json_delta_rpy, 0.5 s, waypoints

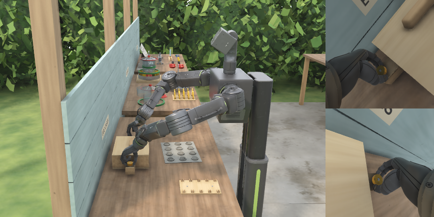R 563 -215 61, 0 0 -100, 76 -65 0, 28, tips 10 19 103, 20 60 105, 4 60 105, -8 33 53, -18 33 48. L 560 119 58, -2 0 -100, -98 19 2, 27, tips 14 -20 104, 20 -59 104, 5 -60 104, -8 -34 53, -18 -33 48. Base. Camera 437 1704 882, -3 -95 -32, -100 3 0

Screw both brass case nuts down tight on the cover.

{"right": {"position": {"x": 0.5, "y": -1.1, "z": -0.9}, "rotation": {"roll": -0.1, "pitch": 0.1, "yaw": 0.0}, "grip": 0.32, "thumb": {"thumb_x": 0.1, "thumb_y": 2.0, "thumb_z": 0.0}, "index": {"index_x": 0.0, "index_y": -1.0, "index_z": 0.0}, "middle": {"middle_x": 0.1, "middle_y": -0.4, "middle_z": -0.1}, "ring": {"ring_x": -0.1, "ring_y": 0.1, "ring_z": 0.0}, "little": {"little_x": 0.4, "little_y": 0.0, "little_z": 0.1}}, "left": {"position": {"x": 1.3, "y": -0.5, "z": 1.8}, "rotation": {"roll": -0.1, "pitch": -1.1, "yaw": 32.1}, "thumb": {"thumb_x": -2.0, "thumb_y": 1.0, "thumb_z": 0.0}, "index": {"index_x": -0.1, "index_y": -2.3, "index_z": 1.1}, "middle": {"middle_x": 0.0, "middle_y": 5.5, "middle_z": 0.8}, "ring": {"ring_x": -1.0, "ring_y": 0.0, "ring_z": 2.0}, "little": {"little_x": 0.0, "little_y": 0.0, "little_z": 2.0}}, "base": {"forward": -0.1, "left": 0.0, "turn_left": 0.0}}
